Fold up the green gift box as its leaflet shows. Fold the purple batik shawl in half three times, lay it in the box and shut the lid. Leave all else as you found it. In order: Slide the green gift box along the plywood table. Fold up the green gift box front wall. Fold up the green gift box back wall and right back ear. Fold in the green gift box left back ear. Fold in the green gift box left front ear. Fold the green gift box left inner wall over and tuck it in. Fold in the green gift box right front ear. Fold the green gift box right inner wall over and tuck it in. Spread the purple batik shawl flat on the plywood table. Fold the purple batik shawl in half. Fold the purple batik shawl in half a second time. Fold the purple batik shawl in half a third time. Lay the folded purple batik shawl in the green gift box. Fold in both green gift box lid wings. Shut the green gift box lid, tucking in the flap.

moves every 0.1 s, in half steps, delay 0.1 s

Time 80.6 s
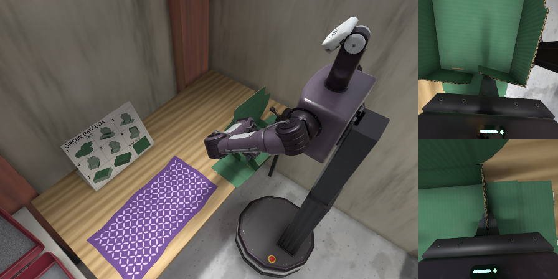C551 R599826529471592527569500572003e677741460 L560816469504600504572499430000e511716414

L545506522497502505500
L548508513495500505500
L549508505495500505500
L549508501
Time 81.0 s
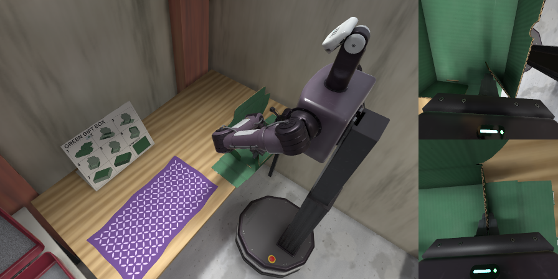C551 R599826529471592527569500572003e677741460 L571817473501600500572499430000e519720424

L540510496500500500500
L527508494
L514506496
hold
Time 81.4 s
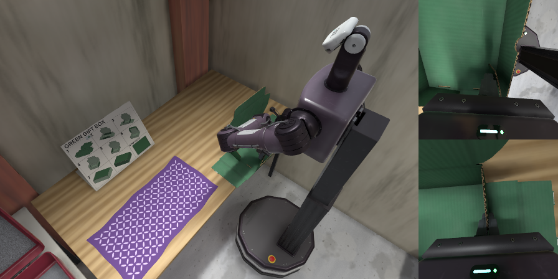C551 R599826529471592527569500572003e677741460 L578818472500600500571500430000e524723427

hold
L492484501
L484464500
L474446500e470466500
